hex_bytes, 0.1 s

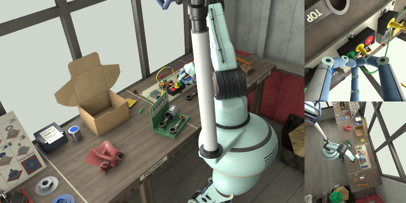R 78 881 1417, -62 76 18, -74 -64 18, 2, tips 0 -6 129, 9 4 132, -10 5 132. Base. Camera 947, -6 58 81, 99 11 0

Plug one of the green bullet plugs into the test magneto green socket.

800800800800800800FFF800800800800800800800800800800800800
